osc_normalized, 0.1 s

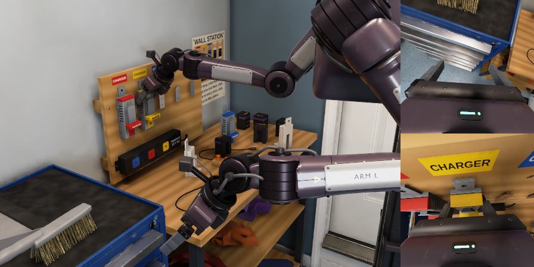R 745 -301 296, 64 -17 -75, -26 -97 0, 58. L 364 304 218, 65 -1 -76, 0 -100 1, 110. Base. Camera 68 941 719, 33 -87 -37, -94 -34 -3

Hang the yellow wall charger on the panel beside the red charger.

[0.000, 0.000, 0.000, 0.000, 0.000, 0.000, -0.38, 0.000, 0.000, 0.000, 0.000, 0.000, 0.000, -1.00, 0.000, 0.000, 0.000]
